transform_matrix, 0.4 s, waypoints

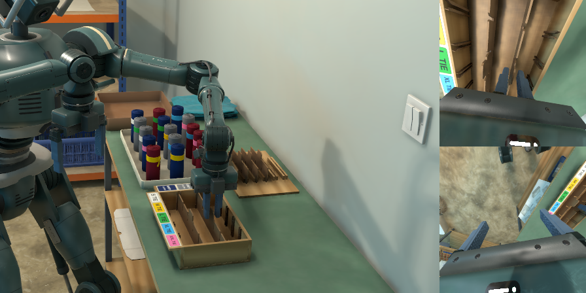R 389 -144 290, 0 0 -100, 0 100 0, 110. L 519 185 66, 0 0 -100, 61 79 0, 18. Base. Camera 1395 -1069 921, -52 75 -40, 81 59 6
right matrix: -1.000 0.000 0.000 0.389 0.000 1.000 0.001 -0.144 0.000 0.001 -1.000 0.290; gripper: 0.110
left matrix: -0.793 0.609 0.000 0.519 0.609 0.793 0.000 0.185 0.000 0.000 -1.000 0.066; gripper: 0.018
base: 0.000 0.000 0.000

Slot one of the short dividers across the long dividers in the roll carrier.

left matrix: -0.793 0.609 0.000 0.519 0.609 0.793 0.000 0.187 0.000 0.000 -1.000 0.087
